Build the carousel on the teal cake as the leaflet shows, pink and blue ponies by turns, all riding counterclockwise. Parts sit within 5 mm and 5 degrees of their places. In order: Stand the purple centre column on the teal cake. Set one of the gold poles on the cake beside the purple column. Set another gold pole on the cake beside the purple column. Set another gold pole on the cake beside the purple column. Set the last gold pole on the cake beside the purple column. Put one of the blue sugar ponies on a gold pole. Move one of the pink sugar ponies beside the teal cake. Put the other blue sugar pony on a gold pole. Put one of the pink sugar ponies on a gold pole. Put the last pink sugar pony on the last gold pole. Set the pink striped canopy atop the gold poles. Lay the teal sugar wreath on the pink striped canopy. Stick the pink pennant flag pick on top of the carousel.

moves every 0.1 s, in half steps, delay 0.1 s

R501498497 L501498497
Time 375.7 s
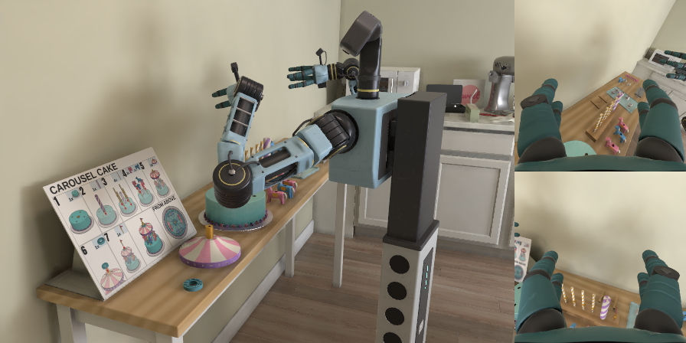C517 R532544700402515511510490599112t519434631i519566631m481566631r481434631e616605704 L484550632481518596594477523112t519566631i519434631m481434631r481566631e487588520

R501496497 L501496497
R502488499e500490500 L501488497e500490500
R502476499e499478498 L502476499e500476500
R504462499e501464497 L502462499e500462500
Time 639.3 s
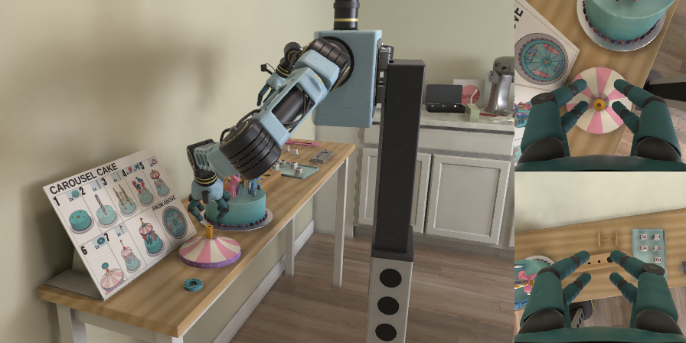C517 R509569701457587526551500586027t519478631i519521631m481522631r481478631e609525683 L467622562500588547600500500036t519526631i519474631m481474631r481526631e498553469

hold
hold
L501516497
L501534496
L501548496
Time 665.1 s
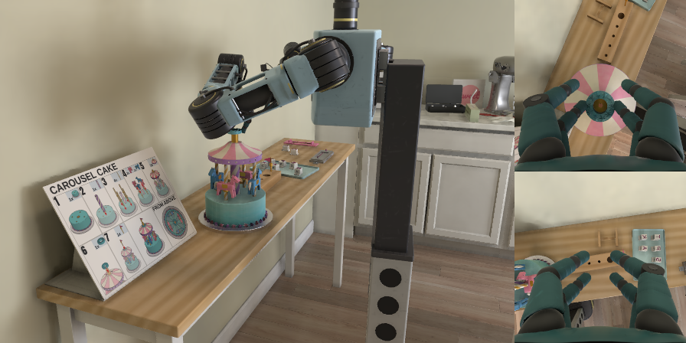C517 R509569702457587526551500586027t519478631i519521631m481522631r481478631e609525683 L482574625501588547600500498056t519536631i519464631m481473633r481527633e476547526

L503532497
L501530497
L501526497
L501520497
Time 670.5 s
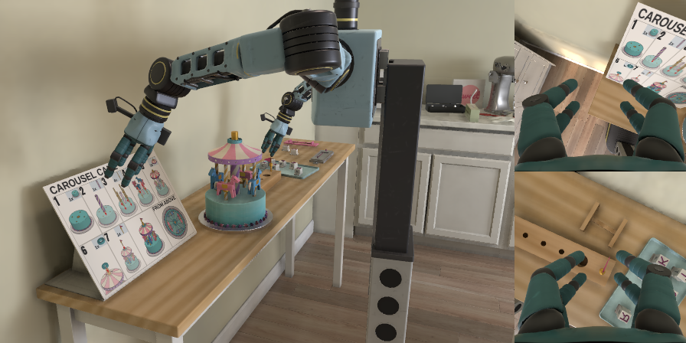C517 R511620727456590498494500600042t519471631i519529631m481529631r481471631e584523694 L431569487450587501502500600061t519539631i519461631m481461631r481539631e523504448

hold
hold
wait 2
L503500501
hold
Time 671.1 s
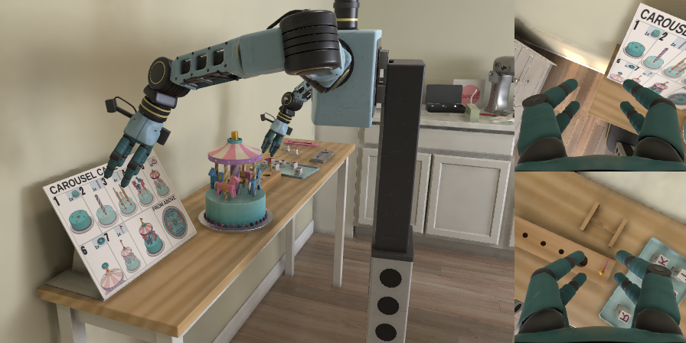C517 R511620727456590498494500600042t519471631i519529631m481529631r481471631e584523694 L432569487450586501502500600061t519539631i519461631m481461631r481539631e523504448

hold
hold
R501518502
R499538504
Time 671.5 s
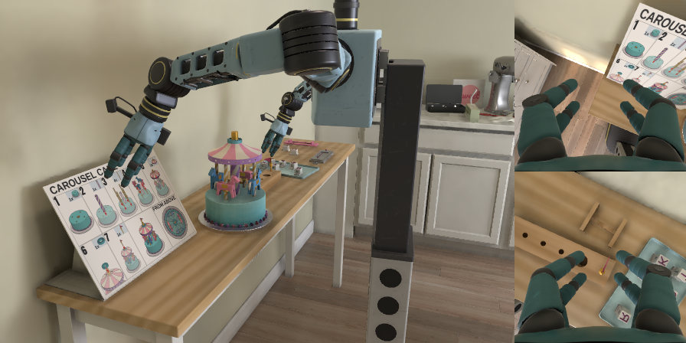C517 R511621727456590497494500600042t519471631i519529631m481529631r481471631e584523694 L432569487450586501502500600061t519539631i519461631m481461631r481539631e523504448

R499554504
R501556502e456520502
R503550501e470524500
R506540498
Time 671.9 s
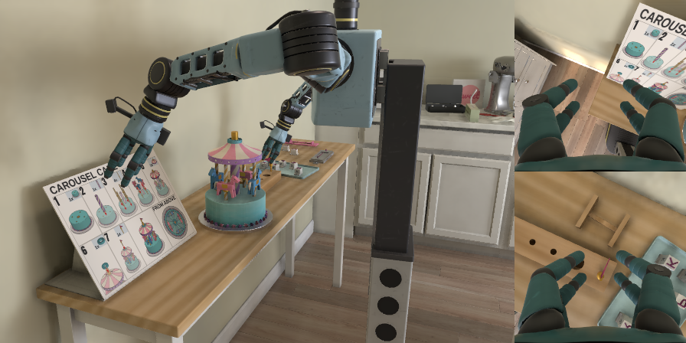C517 R510631728456590497494500600042t519471631i519529631m481529631r481471631e576525695 L431569487450587501502500600061t519539631i519461631m481461631r481539631e523504448

R504522499
hold
hold
hold
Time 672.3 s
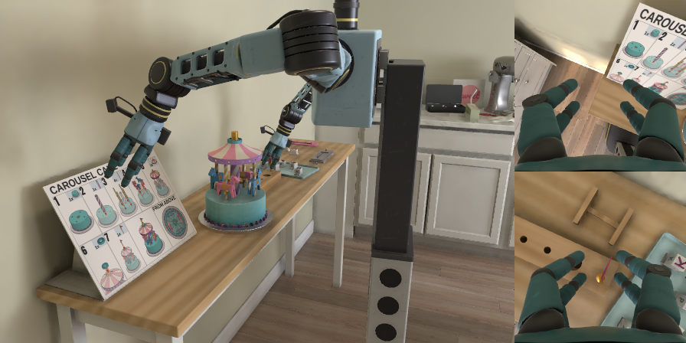C517 R511633728456590497494500600042t519471631i519529631m481529631r481471631e574527695 L431569487450586501502500600061t519539631i519461631m481461631r481539631e523504448

R502500499500502500500
hold
Rm500490501r500510501
Rm500485498r500514498
Rm500485498r500515498
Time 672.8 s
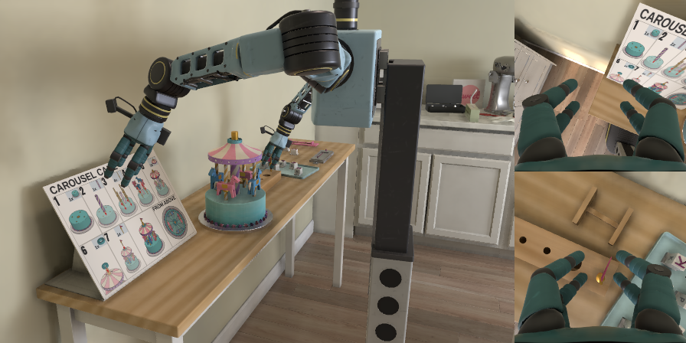C517 R511633728456590498495500600042t519471631i519529631m481520631r481480631e574527695 L432569487450586501502500600061t519539631i519461631m481461631r481539631e523504448

Rm500485496r500515496
Rm500486496r500514497
Rm500487496r500513496
Rm500486495r500513495
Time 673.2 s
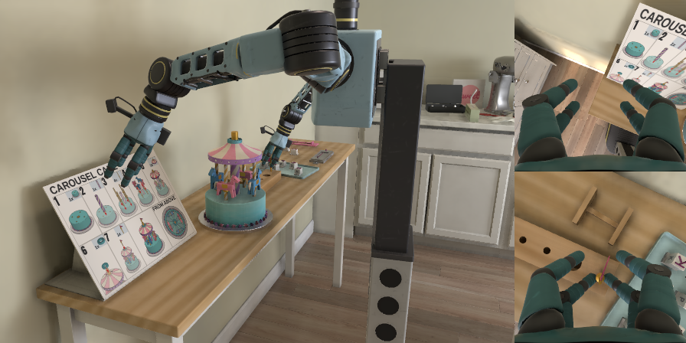C517 R511633728456590498495500600042t519471631i519529631m481512630r481488630e574527695 L431569487450586501502500600061t519539631i519461631m481461631r481539631e523504448

Rr500514495
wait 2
Rm500486494
hold
R500498500
hold
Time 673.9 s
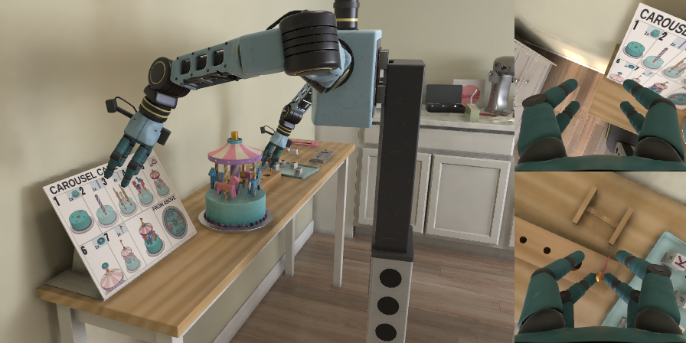C517 R511633728456590498495500600042t519471631i519529631m481512630r481488630e574527695 L432569487450586501502500600061t519539631i519461631m481461631r481539631e523504448

hold
R500500500
hold
hold
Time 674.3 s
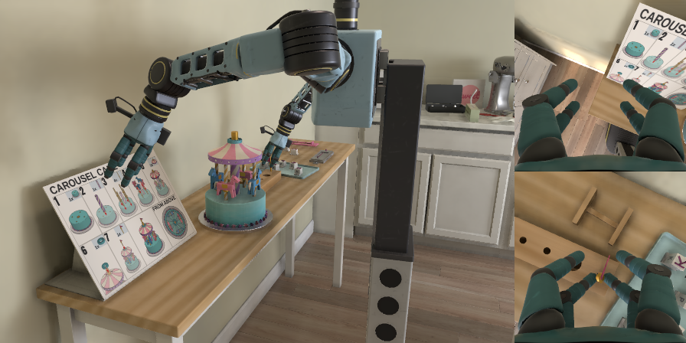C517 R510633728456590498495500600042t519471631i519529631m481512630r481488630e574527695 L432569487450586501502500600061t519539631i519461631m481461631r481539631e523504448

R501470497
R501438496 L502500499
R497414484500510500500
R492410465500522500500
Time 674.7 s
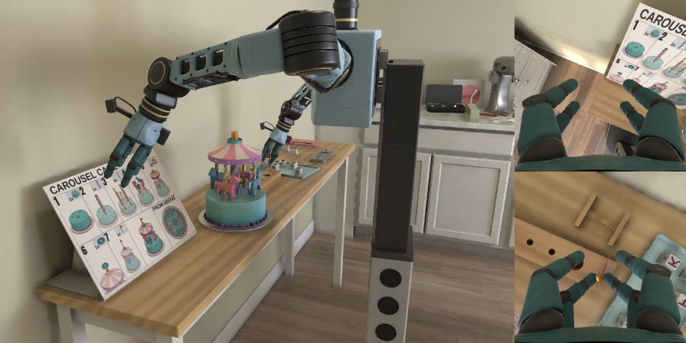C517 R510623727456590499498500600042t519471631i519529631m481512630r481488630e580524695 L431569487450587501502500600061t519539631i519461631m481461631r481539631e523504448

R483410438500534500500
R474410418500542500500
R469412403500546500500
R465416398501546502500
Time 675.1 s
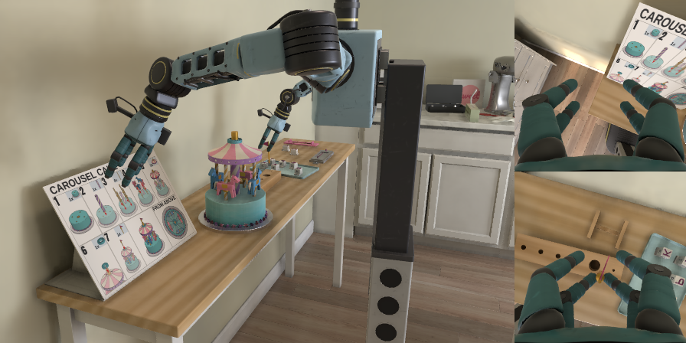C517 R506608713458590510522500597042t519471631i519529631m481512630r481488630e592520692 L432569487450586501502500600061t519539631i519461631m481461631r481539631e523504448

R466418395501548502500
R466420395501548502500
R468420395500548500500
R468422395498548501500
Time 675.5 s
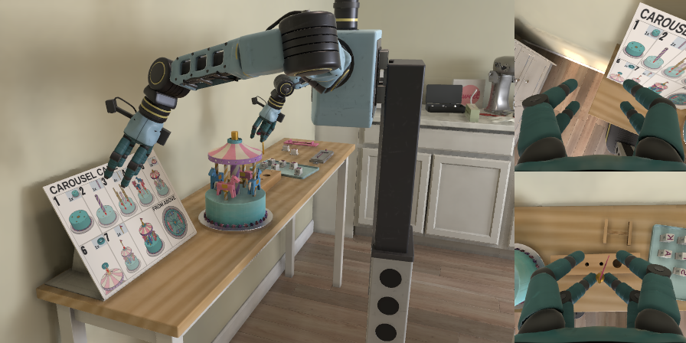C517 R501596698461590521546500589042t519471631i519529631m481512630r481488630e594519691 L431569487450587501502500600061t519539631i519461631m481461631r481539631e523505448

R470422394498548501500
R470424394500548500500
R469424392500548500500
R469426390500546500500
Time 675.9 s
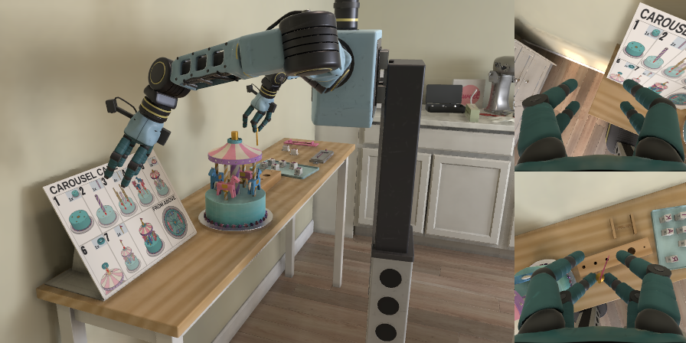C517 R495581678469590532572500570042t519471631i519529631m481512630r481488630e582520695 L431569487450586501502500600061t519539631i519461631m481461631r481539631e523505448

R469426390500546500500e356492511
R471426390499546498500e342478497 Le500504500
R471426390499548498500
R473430389501548497500
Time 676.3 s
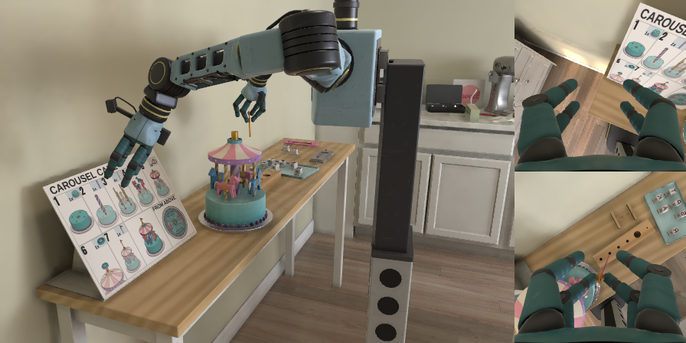C517 R490570661477590538586501550042t519471631i519529631m481512630r481488630e557517695 L431569487450587501502500600061t519539631i519461631m481461631r481539631e523505448

R472432387499548498500e341458444
R471438383499548498500e349438425
R472444381499546498500e368416412
R474456382499544498500e387410399
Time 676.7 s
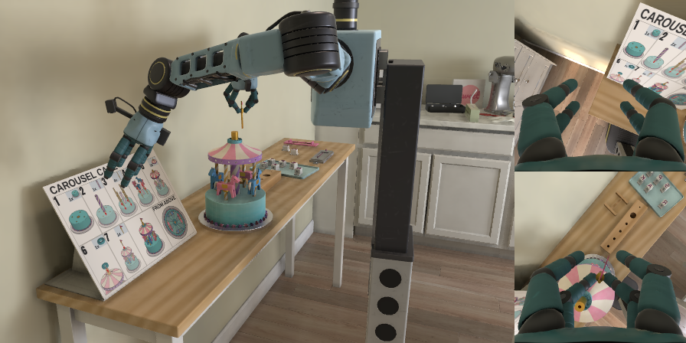C517 R485558639491590543598500520042t519471631i519529631m481512630r481488630e531508683 L431569487450587501502500600061t519539631i519461631m481461631r481539631e523505448

R480472397500540500500e414422405
R485488419500532500500e438444418
R493498449e465468448
R499500479498508501500
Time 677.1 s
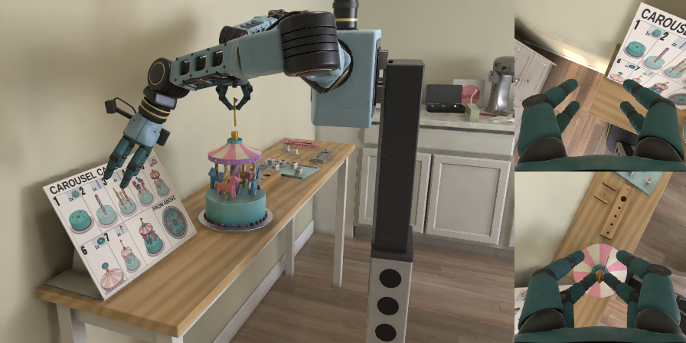C517 R482556626499589545600500504042t519471631i519529631m481512630r481488630e519497669 L431569486450587501502500600061t519539631i519461631m481461631r481539631e523504448

hold
hold
hold
hold
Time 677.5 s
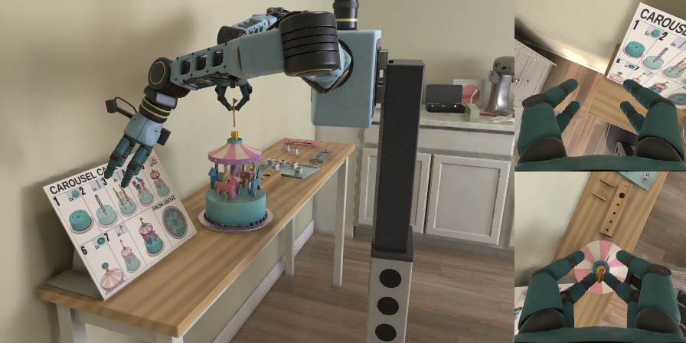C517 R482556625499590544600500503042t519471631i519529631m481512630r481488630e518496668 L432569487450586501502500600061t519539631i519461631m481461631r481539631e523505448

hold
R504502499500502500500
R504506501503504501500e494494487
R506510500505506502500e494484483
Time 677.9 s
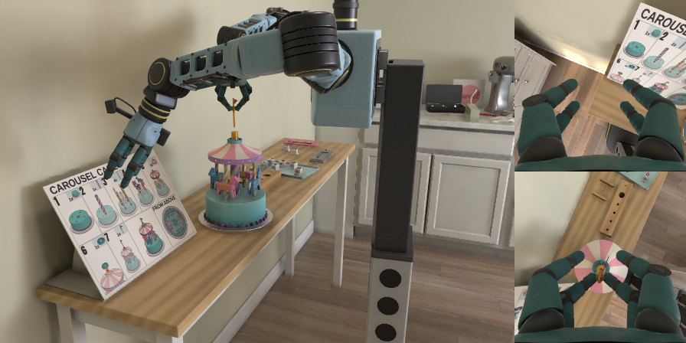C517 R482556625499590544600500502042t519471631i519529631m481512630r481488630e518496668 L431569486450587501502500600061t519539631i519461631m481461631r481539631e524505448

R506510498508506504500e493482479
R506510498508506504500e493482479
R504512499505506502500e494486481
R504512499e495486485
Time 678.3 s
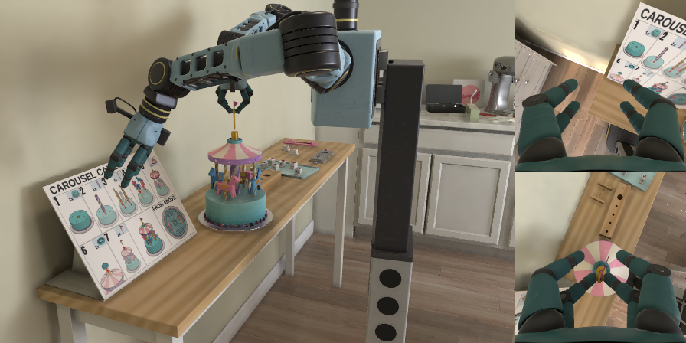C517 R482559624499587549600502498042t519471631i519529631m481512630r481488630e517493664 L431569486450586501502500600061t519539631i519461631m481461631r481539631e524505448

R504512501e498488488
R505512502e496494489
R503512503
R503500501
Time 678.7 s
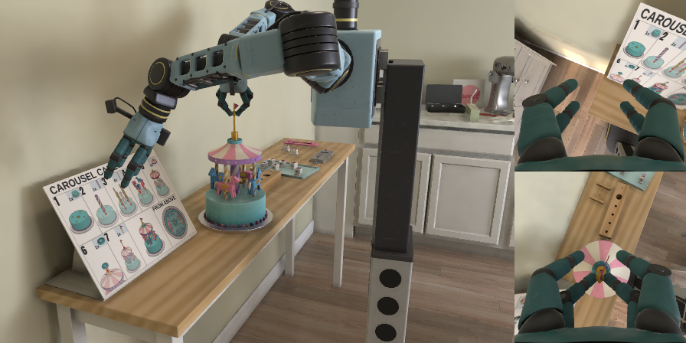C517 R483560624499587549600502497042t519471631i519529631m481511630r481488630e517491663 L432569487450586501502500600061t519539631i519461631m481461631r481539631e523504448

hold
hold
R503498503
hold
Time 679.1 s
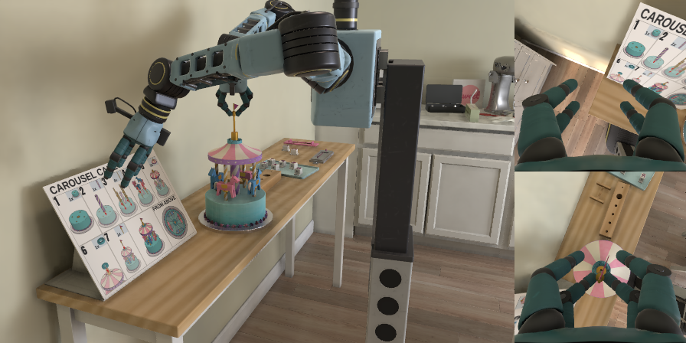C517 R482560624499587548600502497042t519471631i519529631m481511630r481488630e517491663 L431569487450587501502500600061t519539631i519461631m481461631r481539631e523505448

hold
R503492503
R504486505503500501500
R504486505
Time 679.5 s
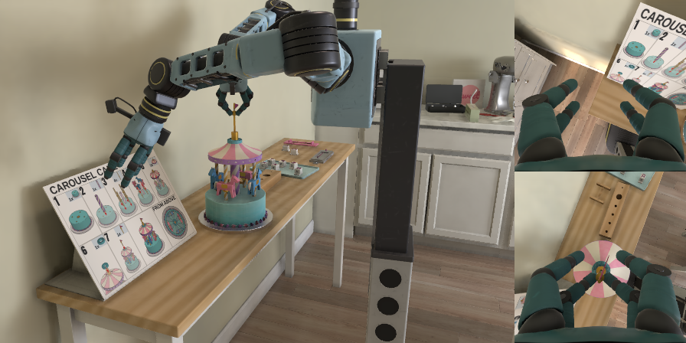C517 R483559625499587549600503497042t519471631i519529631m481511630r481488630e518490663 L431569487450587501502500600061t519539631i519461631m481461631r481539631e523504448

hold
hold
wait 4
R506500504
hold
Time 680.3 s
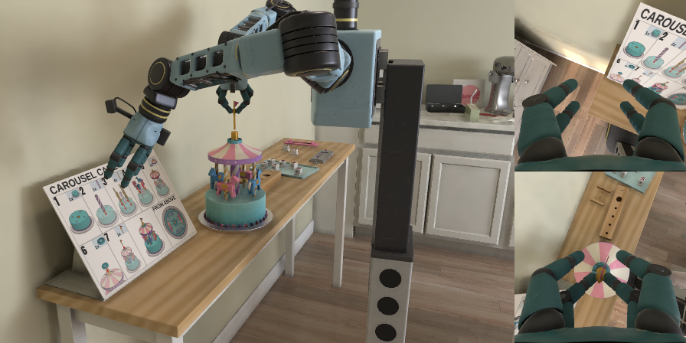C517 R483558625499587549600503497042t519471631i519529631m481511630r481488630e518490663 L431569487450587501502500600061t519539631i519461631m481461631r481539631e523504448

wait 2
R503498501
hold
R502500499
R502506499
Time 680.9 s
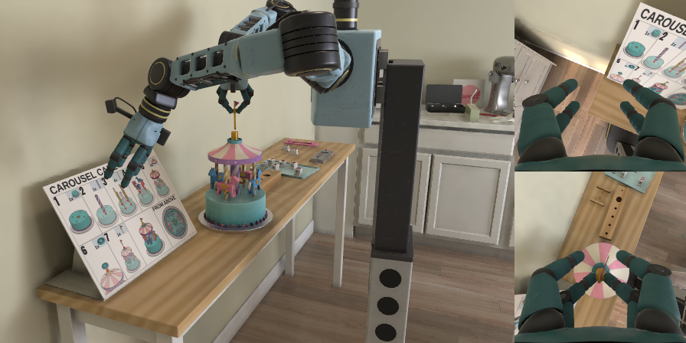C517 R483558625499587549600503497042t519471631i519529631m481511630r481488630e518490664 L431569487450587501502500600061t519539631i519461631m481461631r481539631e523504448

R502510499
R502512499
R503512501
R503512501
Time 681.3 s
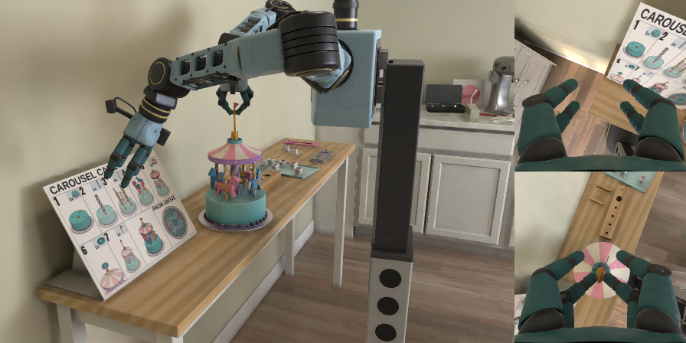C517 R483560625499587550600503497042t519471631i519529631m481511630r481488630e517491663 L431569487450587501502500600061t519539631i519461631m481461631r481539631e523504448

R503512501
R503512501
R503514501
R503514501
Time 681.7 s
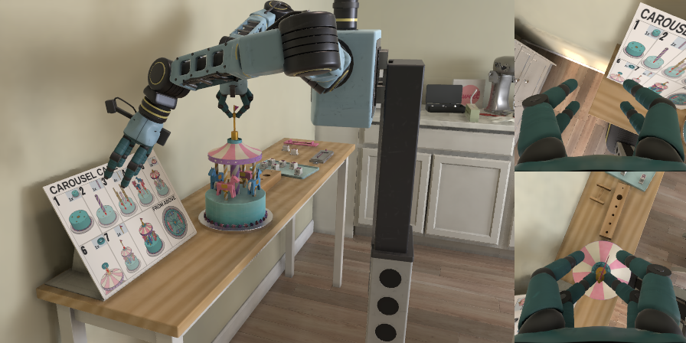C517 R483562625499587550600503497042t519471631i519529631m481511630r481488630e516492663 L431569487450587501502500600061t519539631i519461631m481461631r481539631e523504448

R503512503
R503512503
R503512503
R504514501
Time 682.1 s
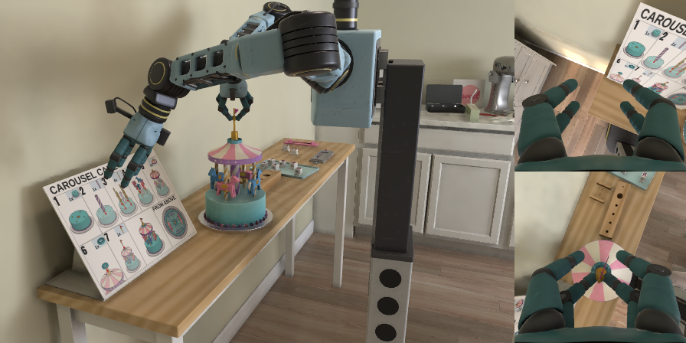C517 R483564625499587550600503497042t519471631i519529631m481511630r481488630e516493663 L431569487450587501502500600061t519539631i519461631m481461631r481539631e523504448

R504514501
R504512501
R503512501
R503512501
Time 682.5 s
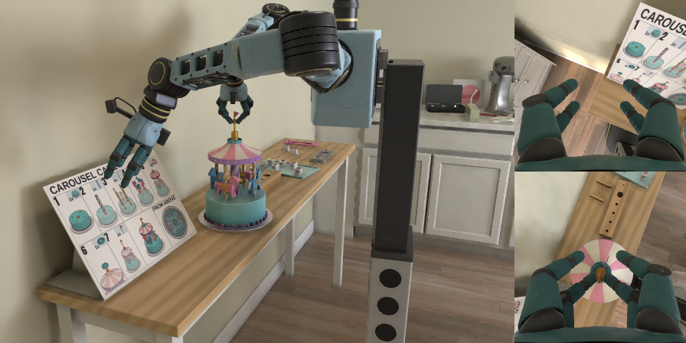C517 R483567625499587550600503497042t519471631i519529631m481511630r481488630e515494663 L431569487450587501502500600061t519539631i519461631m481461631r481539631e523504448

R503510501
hold
hold
hold
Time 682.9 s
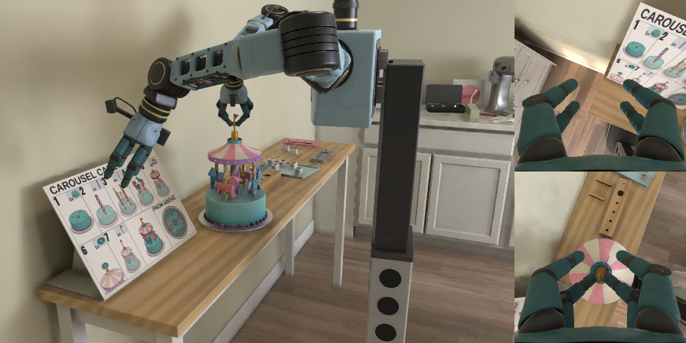C517 R483568624499587549600503497042t519471631i519529631m481511630r481488630e515494662 L431569487450586501502500600061t519539631i519461631m481461631r481539631e523504448

Rm500493497r500507497
Rm500499500r500501500
Rt500498500i500502500m500502500r500498500
Rt500495500i500505500m500504500r500496500
Rt500494500i500506500m500514500r500487500
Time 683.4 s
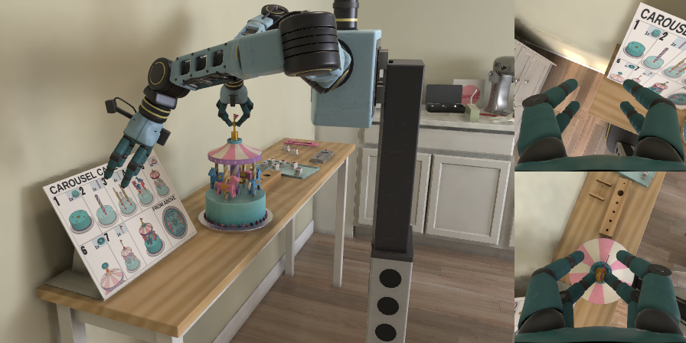C517 R483568625499587549600503497045t519469631i519531631m481514630r481486631e515495662 L431569487450587501502500600061t519539631i519461631m481461631r481539631e523504448

Rt500498500i500502500m500519500r500481500
Rt500501500i500499500m500515501r500485500
hold
Rr500497500
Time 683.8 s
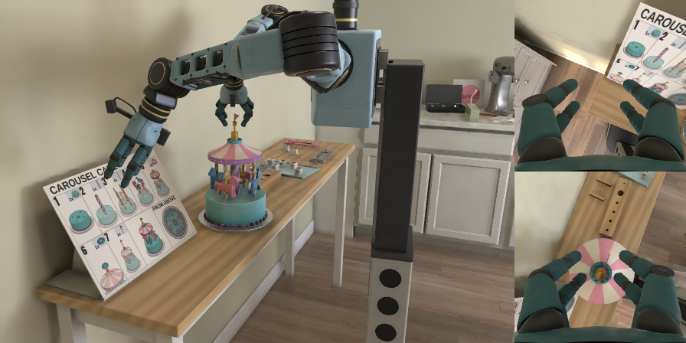C517 R483568625499587549600503497049t519468631i519533631m481530631r481469631e515495663 L431569487450587501502500600061t519539631i519461631m481461631r481539631e523504448

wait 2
R503472503
R503444503
R504420507500496500500
R508416516500488500500e536452511
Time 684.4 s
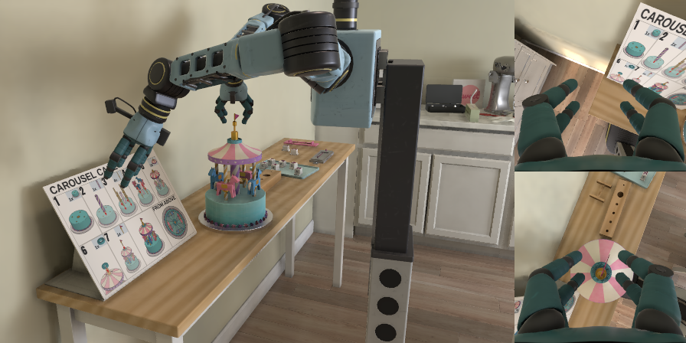C517 R483561625498587549600503498048t519468631i519532631m481531631r481468631e517491664 L431569487450587501502500600061t519539631i519461631m481461631r481539631e523504448

R512424542500478500500e557448529
R517440574500470500500e576462554
R522460602501464497500
R526474618501460497500
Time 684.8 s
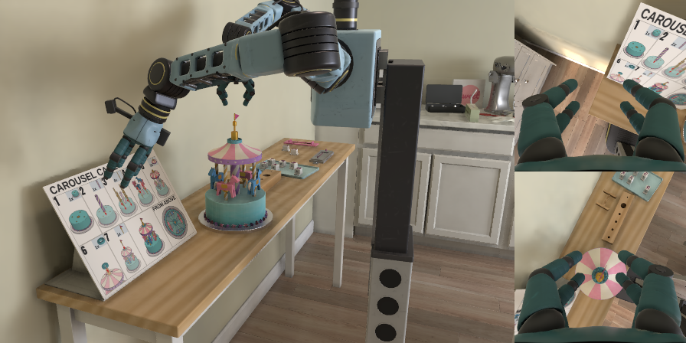C517 R484549635491587548599503514048t519468631i519532631m481531631r481468631e529485673 L431569486450587501502500600061t519539631i519461631m481461631r481539631e523504448

R526488624501460497500
R526496620502460499500
R523500604502466499500
R520502582502472499500
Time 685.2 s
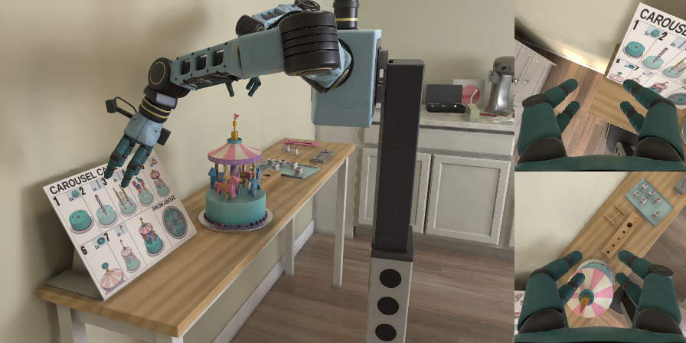C517 R487548654481587545594502535048t519468631i519532631m481531631r481468631e549492688 L431569487450586501502500600061t519539631i519461631m481461631r481539631e523504448

R513502550
R506502523502492499500
hold
hold
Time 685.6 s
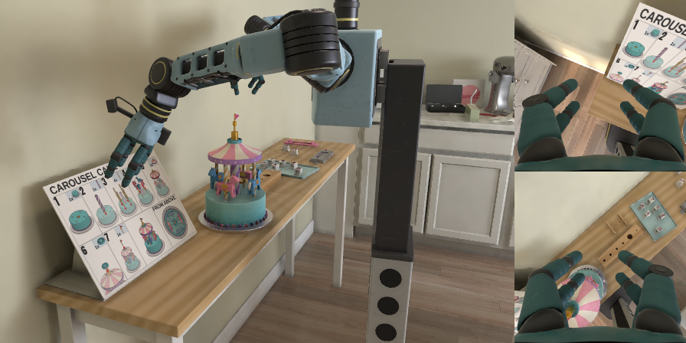C517 R489548662477587543590502544048t519468631i519532631m481531631r481468631e556497691 L432569487450586501502500600061t519539631i519461631m481461631r481539631e523504448

hold
hold
hold
hold
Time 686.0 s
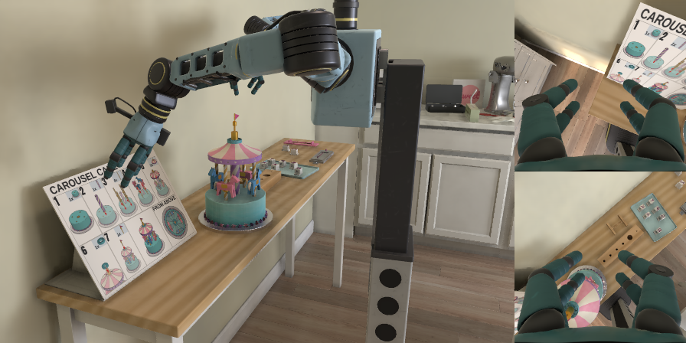C517 R489548662477587544590502544048t519468631i519532631m481531631r481468631e556497691 L432569487450586501502500600061t519539631i519461631m481461631r481539631e523504448

hold
hold
hold
hold
